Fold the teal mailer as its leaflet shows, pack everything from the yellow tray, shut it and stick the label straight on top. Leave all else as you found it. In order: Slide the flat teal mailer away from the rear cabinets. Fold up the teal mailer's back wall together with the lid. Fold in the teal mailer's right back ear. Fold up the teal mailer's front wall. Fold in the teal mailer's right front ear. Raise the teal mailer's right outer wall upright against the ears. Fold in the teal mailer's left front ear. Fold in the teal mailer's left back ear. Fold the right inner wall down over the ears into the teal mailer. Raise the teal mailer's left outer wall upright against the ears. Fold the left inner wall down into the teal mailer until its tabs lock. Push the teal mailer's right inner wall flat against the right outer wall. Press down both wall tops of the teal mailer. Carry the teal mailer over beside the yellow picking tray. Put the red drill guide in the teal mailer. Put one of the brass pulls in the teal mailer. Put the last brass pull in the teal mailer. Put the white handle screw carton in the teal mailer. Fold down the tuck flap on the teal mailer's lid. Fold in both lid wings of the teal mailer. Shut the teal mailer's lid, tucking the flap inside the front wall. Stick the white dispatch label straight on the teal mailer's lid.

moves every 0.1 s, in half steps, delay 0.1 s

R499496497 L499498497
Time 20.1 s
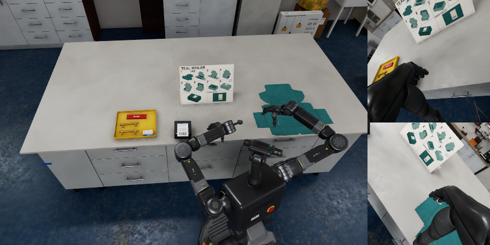C549 R642816531500600500455500589096t515488623i521606624m504606625r487607622l472604602e707780455 L556830510500600500546500411096t515512623i521394624m504394625r487393622l472396602e498791448

B500498499
B501494498
B502488495
B503481492
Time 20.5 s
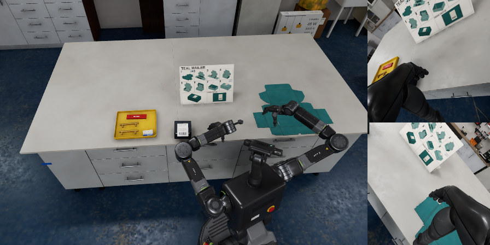C549 R643816532500600500455500589096t515488623i521606624m504606625r487607622l472604602e708780455 L557829510500600500545500411096t515512623i521394624m504394625r487393622l472396602e499791448

B503474489
B504468487
B504463485
B505458483
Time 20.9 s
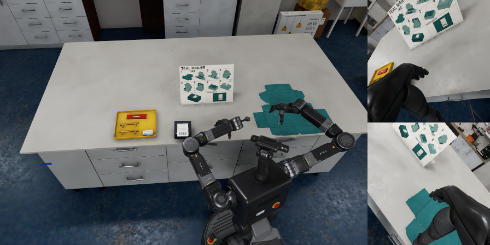C549 R657816537500600500458500591096t515488623i521606624m504606625r487607622l472604602e718780457 L571830518500600500542500409096t515512623i521394624m504394625r487393622l472396602e509791457

B505453481
B506449479
B506444477
B506441476
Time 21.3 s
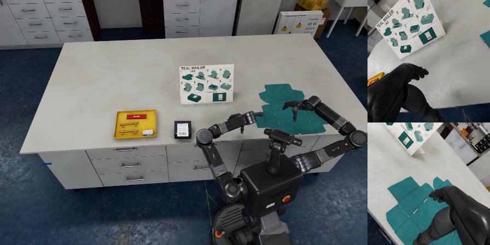C549 R682816544500600500463500593096t515488623i521606624m504606625r487607622l472604602e738780461 L595830530500600500537500407096t515512623i521394624m504394625r487393622l472396602e529791472

B507438475
B507437474
B507435473
B507435473
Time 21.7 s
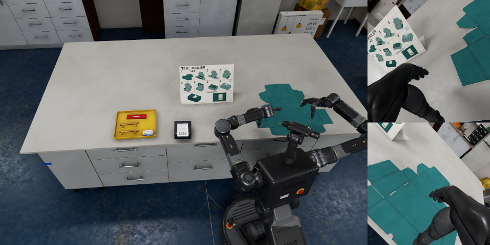C549 R716816551500600500470500595096t515488623i521606624m504606625r487607622l472604602e764780464 L627830543500600500530500405096t515512623i521394624m504394625r487393622l472396602e557791490

B507434473
B507434474
R499498497 B507436474
B507438475
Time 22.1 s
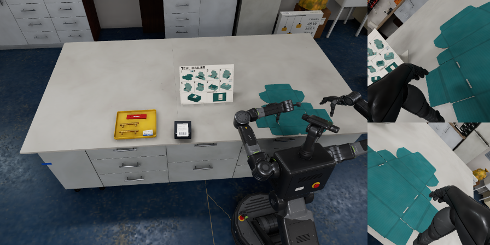C549 R751816555500600500477500597096t515488623i521606624m504606625r487607622l472604602e793780465 L662830555500600500523500403096t515512623i521394624m504394625r487393622l472396602e588791506

B507441475
B507442477
B506447478
B505451480
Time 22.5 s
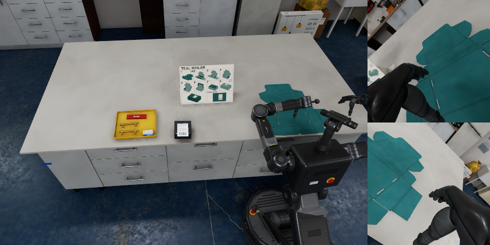C549 R783816557500600500484500599096t515488623i521606624m504606625r487607622l472604602e819780464 L694830563500600500516500401096t515512623i521394624m504394625r487393622l472396602e617791520

B505456482
B505461484
B504466486
B503472488
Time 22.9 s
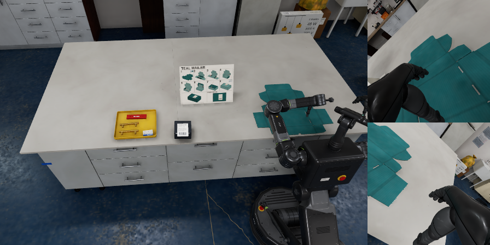C549 R806816557500600500489500599096t515488623i521606624m504606625r487607622l472604602e838779462 L718830567500600500511500401096t515512623i521394624m504394625r487393622l472396602e640791529

B502478491
B502485494
B501491497
hold
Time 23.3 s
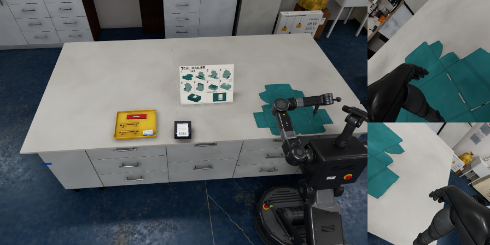C549 R817816556500600500492500600096t515488623i521606624m504606625r487607622l472604602e848779460 L730830569500600500508500400096t515512623i521394624m504394625r487393622l472396602e652791533

hold
hold
hold
hold
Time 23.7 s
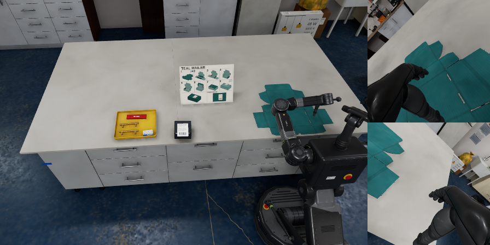C549 R817816556500600500492500600096t515488623i521606624m504606625r487607622l472604602e849779460 L729830569500600500508500400096t515512623i521394624m504394625r487393622l472396602e653791533

hold
Li501500500r500505501
Lm501500500r500528499l501515506
Li502500500m502500500r501560477l505546502
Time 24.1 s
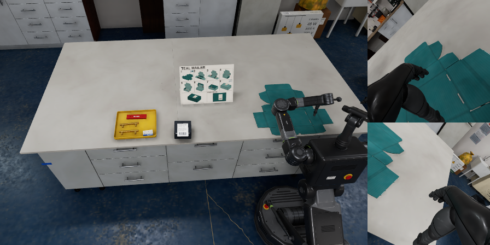C549 R818816556500600500492500600096t515488623i521606624m504606625r487607622l472604602e849780460 L730830569500600500508500400096t515512623i522394624m504394625r488396622l472396602e653791533

Lr502559452l507563478
Lr505534448l506547454
Ll504519457
Lr500500488l500501478
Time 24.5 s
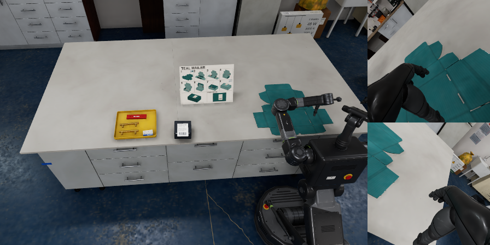C549 R817816556500600500492500600096t515488623i521606624m504606625r487607622l472604602e849780460 L730830569500600500508500400096t515512623i523394624m506394625r490460573l478462573e653791533

Ll501500496
Lr500500499l501500498
Ri501500500r500495501 Lr500500499
Rm501500500r500472499l501485506 Ll500499498
Ri502500500m502500500r501440477l505454502
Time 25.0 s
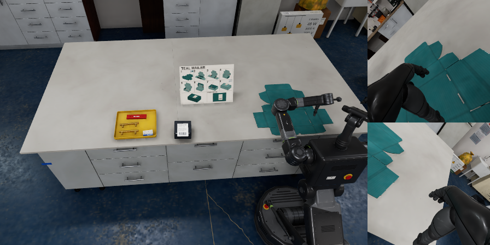C549 R817816556500600500492500600096t515488623i522605624m504606625r487603622l472604602e849780460 L730830569500600500508500400096t515512623i523394624m506394625r490460566l479461560e653791533

Rr502441452l507437478
Rr505466447l506453454
Rr503492468l504481457
Rr500500492l500500479
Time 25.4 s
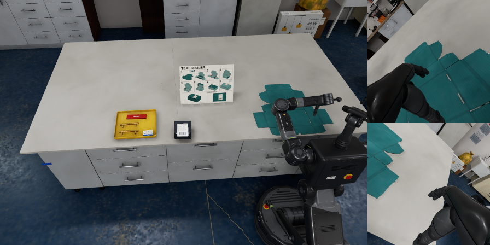C549 R817816556500600500492500600096t515488623i523606624m506606625r490540572l478538573e849780460 L730830569500600500508500400096t515512623i523394624m506394625r490460566l479461560e653791533

Rr500500498l501500496
Rr499500498l501500497
R500500500
R506508502501500503500l500500498e507522504
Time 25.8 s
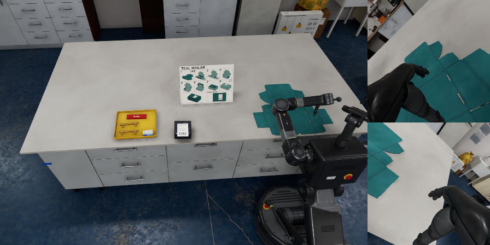C549 R818816556500600500492500600096t515488623i523606624m506606625r490540567l479539561e849780460 L730830569500600500508500400096t515512623i523394624m506394625r490460566l479461560e653791533

R512520508501502504500l500500499e512538508
R517530514500500506500e516556516
R516542522500500506500e516566524
R507552530500498508500e514578536
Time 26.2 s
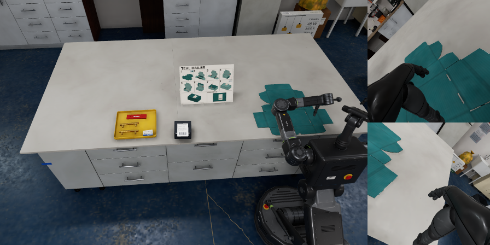C549 R820821558497600500492500600096t515488623i523606624m506606625r490540567l479539559e851786462 L730830569500600500508500400096t515512623i523394624m506394625r490460566l479461560e653791533

R494562538498494506500e512590550
R479566546497490503500e503590564
R459566556497486501500e496586580
R440566563496482499500e481582593
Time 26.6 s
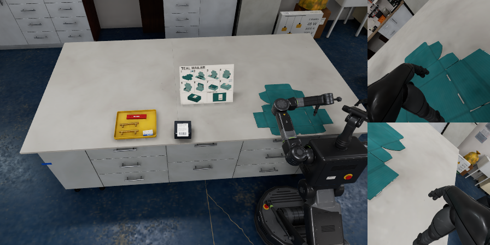C549 R819833567493600498488501599096t515488623i523606624m506606625r490540567l479539559e853802471 L730829569500600500508500400096t515512623i523394624m506394625r490460566l479461560e653791533

R420554569498478493500e472564602
R407546569498474487500e459552611
R397532568502472482500e453534609
R394514563505472478500e446516605
